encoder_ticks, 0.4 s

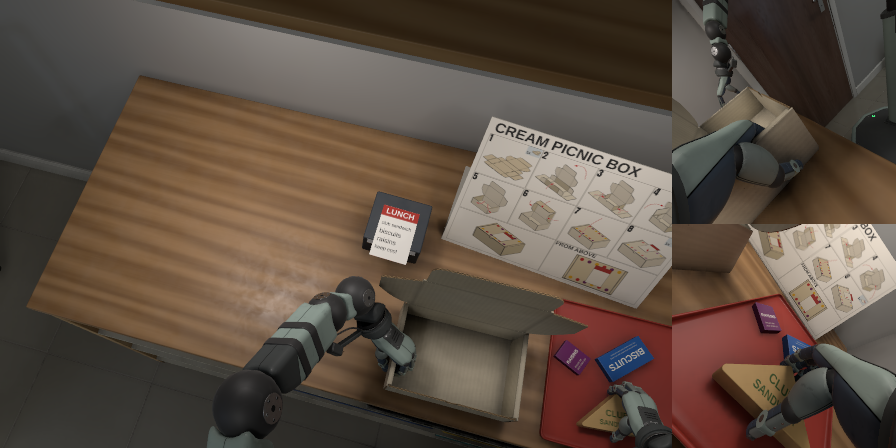R joints 130 49 13 104 14 10 -48, 531 -351 883, 0 1 -100, 100 6 0, 69, tips 12 -9 104, 18 75 105, 3 71 105, -10 70 102. L joints 103 14 29 65 -14 -63 -84, 503 76 882, -29 -3 -96, 18 98 -8, 5, tips 17 -31 104, 18 -49 105, 4 -48 104, -10 -51 102. Torso joints 736. Base. Camera 353 148 1952, 36 9 -93, 25 -97 0
3529,2605,2191,3228,2203,2157,1500,69,12,-9,104,18,75,105,3,71,105,-10,70,102,3218,2208,2379,2785,1885,1328,1093,5,17,-31,104,18,-49,105,4,-48,104,-10,-51,102,736,0,0,2048

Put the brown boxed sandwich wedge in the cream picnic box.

3529,2604,2191,3228,2203,2156,1501,66,12,-8,104,18,73,104,3,70,105,-10,62,102,3216,2208,2379,2783,1885,1327,1092,0,15,-39,101,17,-42,103,3,-48,104,-10,-51,102,736,0,0,2048
